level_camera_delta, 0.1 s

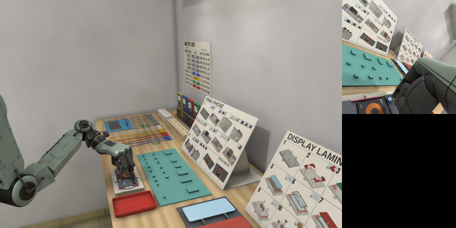R -193 549 1006, 34 92 -18, 82 -39 -43, 0, tips 27 52 97, 24 57 149, 8 52 90, -13 48 80. Camera 603, -2 29 96, 100 5 0

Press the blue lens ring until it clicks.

R500494493507501513500t500500500i500500500m500500500r500500500
